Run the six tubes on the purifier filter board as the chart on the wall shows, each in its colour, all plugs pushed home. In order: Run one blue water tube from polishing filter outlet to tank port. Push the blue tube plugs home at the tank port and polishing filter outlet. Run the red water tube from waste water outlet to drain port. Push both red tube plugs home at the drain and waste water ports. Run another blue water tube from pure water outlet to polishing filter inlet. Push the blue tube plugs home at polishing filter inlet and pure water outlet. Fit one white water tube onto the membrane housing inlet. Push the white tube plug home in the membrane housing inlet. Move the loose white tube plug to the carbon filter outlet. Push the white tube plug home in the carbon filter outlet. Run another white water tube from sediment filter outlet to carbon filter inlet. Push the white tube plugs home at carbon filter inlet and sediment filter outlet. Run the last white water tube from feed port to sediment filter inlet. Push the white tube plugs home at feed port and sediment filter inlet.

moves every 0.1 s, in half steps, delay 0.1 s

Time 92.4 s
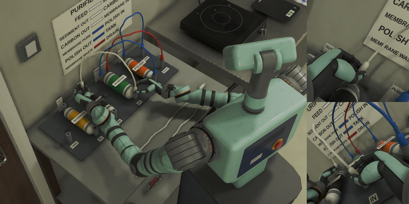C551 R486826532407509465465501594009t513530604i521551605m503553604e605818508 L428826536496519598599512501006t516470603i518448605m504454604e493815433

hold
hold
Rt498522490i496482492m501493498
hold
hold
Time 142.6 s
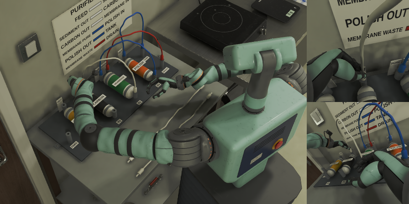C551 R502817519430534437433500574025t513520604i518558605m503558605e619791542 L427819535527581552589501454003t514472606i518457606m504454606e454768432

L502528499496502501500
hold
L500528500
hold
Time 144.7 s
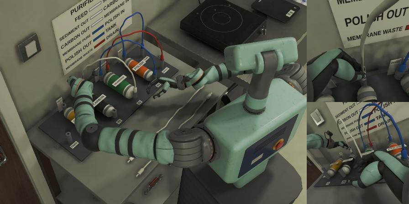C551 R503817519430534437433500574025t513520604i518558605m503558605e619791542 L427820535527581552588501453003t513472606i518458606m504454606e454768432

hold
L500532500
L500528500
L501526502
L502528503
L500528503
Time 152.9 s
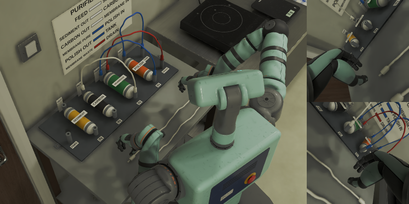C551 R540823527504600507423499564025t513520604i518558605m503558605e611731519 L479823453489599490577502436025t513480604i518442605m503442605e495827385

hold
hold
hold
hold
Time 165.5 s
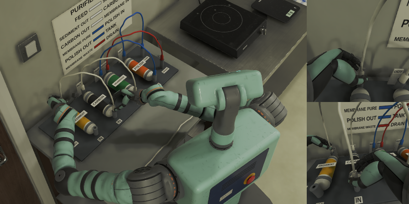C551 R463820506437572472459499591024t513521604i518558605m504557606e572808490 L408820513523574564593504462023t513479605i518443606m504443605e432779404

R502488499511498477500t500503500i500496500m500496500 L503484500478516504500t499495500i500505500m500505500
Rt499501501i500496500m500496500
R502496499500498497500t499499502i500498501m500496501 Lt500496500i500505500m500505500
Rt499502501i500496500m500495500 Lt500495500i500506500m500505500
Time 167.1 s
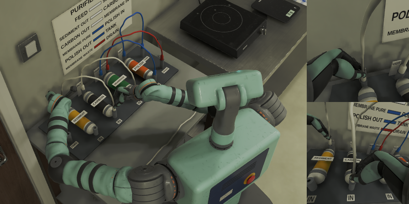C551 R464819506448582476457500590004t513529605i518543606m504547605e568805492 L408818513526582551589500454001t513469606i518455606m503455606e431775406

R498520501t500510497i499494498m500497499 L501522502
R498526504t500511497i499493497 L500528503
R496530505t500512497i499492497 L498534504
R495534506t500513496m500496498 L496538505
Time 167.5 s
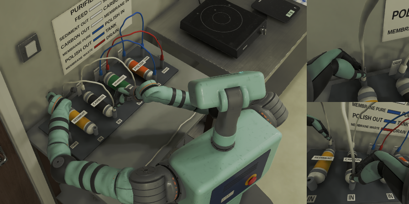C551 R464820506447581476457499590003t514530605i518543606m504548605e568805492 L408819513526581552589501454002t513469606i518455606m503454607e432776408

R494530505t500513496i498490496m500495498 L496536505
Rt500514495
Rt500515495i498487495m500494498
Rt500515494
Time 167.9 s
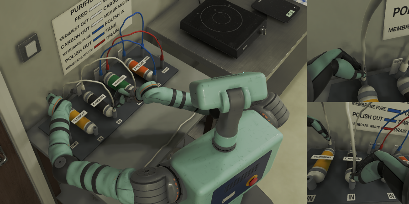C551 R464821506447581476457499590003t514532604i519545606m503549606e568806491 L408820513526581552589501454002t513470606i518455606m503454607e432776408

Rt500516494i497486494m501493497
Rt499518493i495485494m501492497
hold
Rt501519492i498482492m500491496
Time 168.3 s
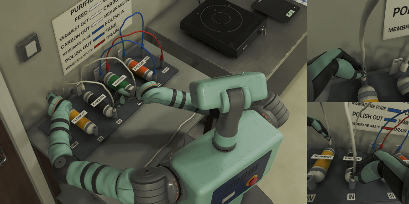C551 R464821506447581476457499590003t514532604i518546607m503549606e568806491 L408820513526581552589501454002t513470606i518455606m503454607e432776408

hold
Rt500521491i497481492m501490496
Rt500522490m501490495 L499528508e519536506
Le532558507
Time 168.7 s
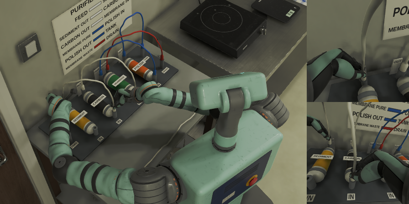C551 R464821506447581476457499590002t516532604i520545606m503549606e569806491 L408820513526581552589501454002t513470606i518455606m503454607e433779408

Rt500524489i496480490m501489494 Le536562509
Le541558512
Rt501526488i496478490 Le544554517
Le550550521
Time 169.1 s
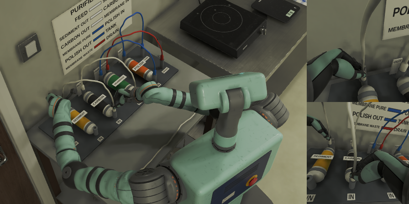C551 R464821506447581476457499590002t515533604i519546607m504550606e569806491 L408820513526581552588501453002t513470606i518455606m503454607e440790410

Rt501527487i496476489m500487494 Le552546524
Rt501528486i496476488 Le553540529
R494522505 L499526506e550532528
R495516504t500520491i497484493m501492496 L501520504t500492497i500504498m501501498e533520518
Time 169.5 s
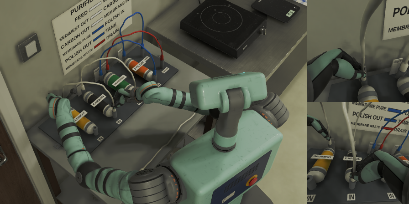C551 R464821506447581476457499590002t515533604i519545606m503549606e568806491 L408820513526581552588501453002t513470606i518455606m503454607e450797415

R498508501t498502498i499501498m501502498 L501514504t500502499i500494500m500494499e515510507
R498500501t497489500i499512499m500508499 L502506503t500509499i500487500m500489499
R501490502t497487501i498515499m500509499 L502494499t499510499i500487499m500489499
R517478507t497487501i499513499 L496478484t499509499i499490499
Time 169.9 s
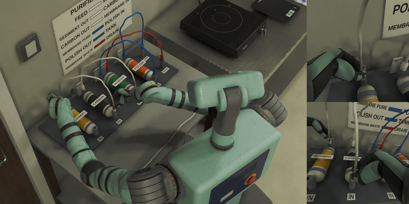C551 R463821507448582475457500590017t514526604i519554605m503555605e569806491 L408821513527582551589500454018t513476605i518446606m503445606e452799415

R539470509502500499500t499493500i499505499m500503500 L496468461498500501500t499505499i499496499
R560468511505496494500t500498500i499500500e539494524 L520466432494502505500t500501500
R571470513511490487500t500501500e546488533 L546468413487506509500
R567480511514486482500 L570480413482508513500
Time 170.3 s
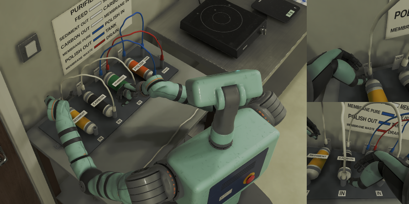C551 R475815510453585477454498589027t513520604i518559605m503558605e576805496 L412815500524585546588501452025t513480604i517442605m503442605e452805406

R559490507516486481500i500499500 L585492419478508514500
R556496506515486479500 L590496423478508514500
R556498506516484478500 L594498425478508514500
R559498507516484478500 L598498427478508514500
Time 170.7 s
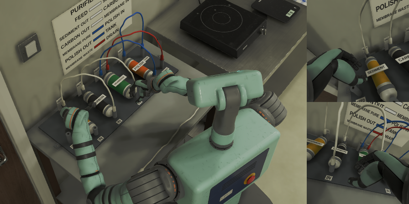C551 R488814512469594484444495583025t513520604i518558605m503558605e584803501 L430814482516594532585503447025t513479605i517442605m503442605e460814395

R565498512516484478500 L599500429475508513500
R578502525515484479500 L601502435475508513500e555528487
R591506538514486482500 L602504444478508514500e541520485
R598508550513488483500 L594508457481506511500e532514489
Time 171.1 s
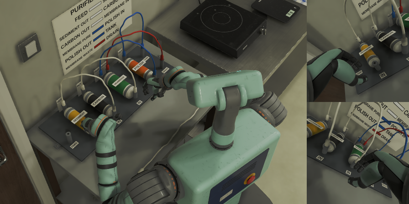C551 R505815517484599493434495575025t513521604i518558605m503558605e598799505 L451814467506599515581504442025t513479605i517442605m503442605e470821390

R600508556511490485500 L582510470484504509500e528512497
R599508562509492489500 L572512480486504505500e536510506
R597510563507494490500 L565512488488504504500
R596512564507494490500 L561510493489504505500
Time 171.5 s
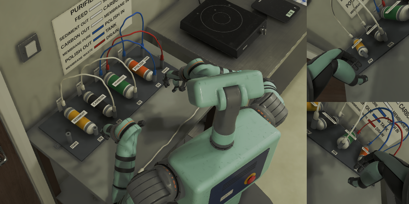C551 R528818531494600500429496570025t513521604i518558605m503558605e619792505 L467817462501600506580503440025t513479605i517442605m503442605e478823390

R596510564507494493500 L557510493492504506500
R596510564507494493500 L554510496492504506500
R594510565506496491500 L552512497491502504500
R595510567506496491500 L552512497492502503500
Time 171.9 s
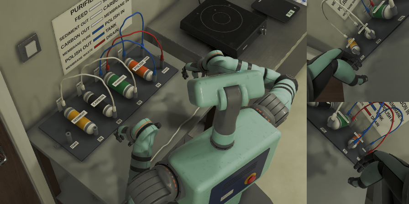C551 R549820546500600504425497566025t513521604i518558605m503558605e635784502 L480820461496600499578503438025t513479605i517442605m503442605e489825392

R591510565507496493500 L549510497494502505500
R573506551505496494500 L539508496495502504500
R553504536504498495500e517490490 L528506497496502501500
R527500517 L513502498
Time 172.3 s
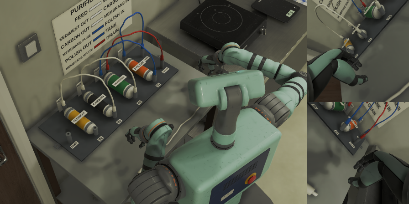C551 R566823558504600507423498564025t513521604i518558605m503558605e643778499 L489822461493600495577502437025t513479605i517442605m503442605e495825392

R507498503502500499500
L499498496
hold
hold
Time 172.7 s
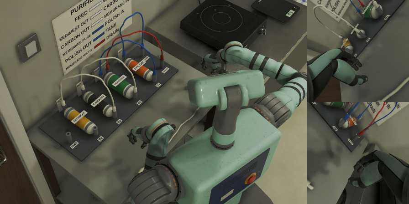C551 R567823559504600508423498564025t513521604i518558605m503558605e643778498 L489822461493600494577502436025t513479605i517442605m503442605e496825392

hold
R499496496
R498496494 L499500496
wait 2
L499498498
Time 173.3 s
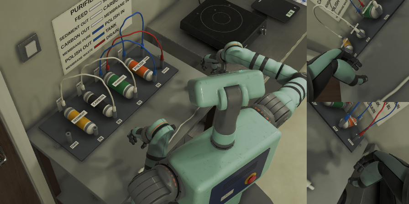C551 R567823558504600508423498564025t513521604i518558605m503558605e643778498 L489823460493600494577502436025t513479605i517442605m503442605e496826392

hold
B496503500
B487510500
B474519500
B465525499
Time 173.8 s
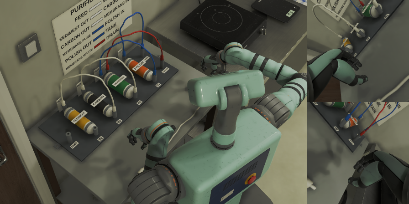C551 R567824555504600507423499564025t513521604i518558605m503558605e643778491 L489823457493600494577501436025t513479605i517442605m503442605e495826384

B463527499
B467524500
B477517500
hold
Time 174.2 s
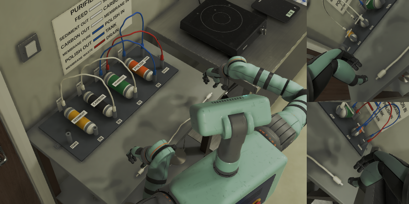C551 R567821533504600509423497564025t513521604i518558605m503558605e643778474 L489822435493600495577502436025t513479605i517442605m503442605e495825367

hold
hold
hold
hold
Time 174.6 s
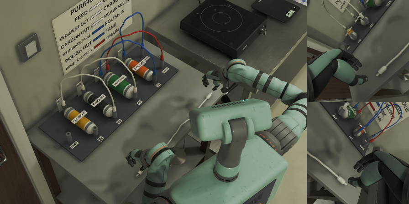C551 R567824536504600507423498564025t513521604i518558605m503558605e643778474 L489823438493600494577501436025t513479605i517442605m503442605e495825368

hold
hold
hold
hold
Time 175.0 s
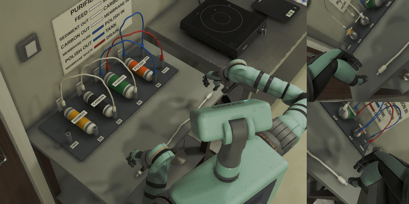C551 R567822533504600508423498564025t513521604i518558605m503558605e643778473 L489822435493600495577502436025t513479605i517442605m503442605e495825367

hold
R508514514 L497516500
R518530529 L496534501
R519534533 L494536505
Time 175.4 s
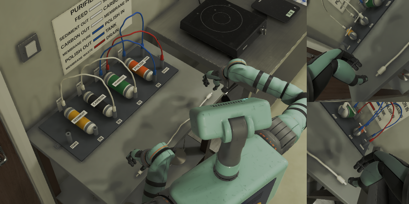C551 R568826537504600508423498564025t513521604i518558605m503558605e642780474 L488825437493600494577502436025t513479605i517442605m503442605e491826366

R517530530 L495532506500502500500
R511518519 L497518502
L499504498
hold
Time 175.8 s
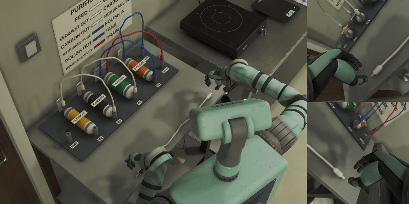C551 R571832543504600507423498564025t513521604i518558605m503558605e640782474 L487831438493600494577502436025t513479605i517442605m503442605e487825364

hold
hold
hold
R489518485500498500500 L510520510500498500500t500499500i500501500m500501500e489496508
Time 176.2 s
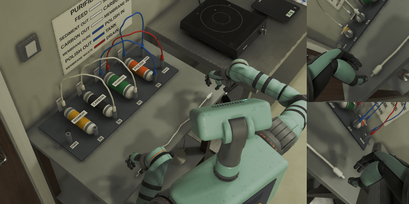C551 R571831542504600508423498564025t513521604i518558605m503558605e640782474 L488831438493600494577502436025t513479605i517442605m503442605e487825364

R481540474t500505499i500497499m500499500 L518540522500496500500t500494499i500502500e483494514
R484544474502498499500t500502500i500498500 L516542518500496500500t500497500i500501500m500502500
R489538481502496499500t500502500i500499500 L511538512500496500500m501500500
R492528489t501505499i500497500m500498500 L505528504t500495499i500503500m500502500
